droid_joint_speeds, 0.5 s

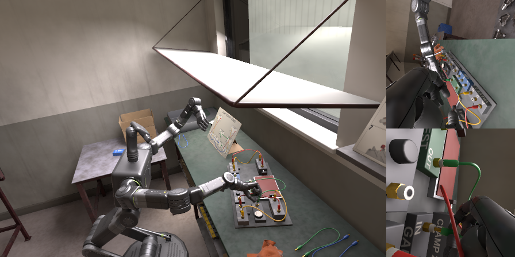R joints 114 27 -113 75 52 -42 10, 750 -177 78, 54 -49 -68, 67 74 0, 0, tips 15 36 106, 18 57 110, 7 46 62, -10 44 56, -22 42 51. L joints 97 60 -36 82 113 -102 -77, 506 346 282, 52 -11 -85, 20 98 0, 14, tips 17 -27 106, 17 -67 108, 6 -43 74, -10 -40 67, -21 -39 60. Torso joints 174. Base. Camera 532 -1189 1025, -7 90 -42, 99 2 -13

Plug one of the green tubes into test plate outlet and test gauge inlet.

[-0.07, 0.02, 0.01, 0.05, -0.13, -0.01, 0.10, 1.00, 0.000, 0.000, 0.000, 0.000, 0.000, 0.000, 0.000, 0.000, 0.000, 0.000, 0.000, 0.000, 0.000, 0.000, 0.000, 0.00, 0.00, 0.00, 0.00, 0.00, 0.00, 0.00, 0.86, 0.000, 0.000, 0.000, 0.000, 0.000, 0.000, 0.000, 0.000, 0.000, 0.000, 0.000, 0.000, 0.000, 0.000, 0.000, 0.000, 0.000, 0.000, 0.000]
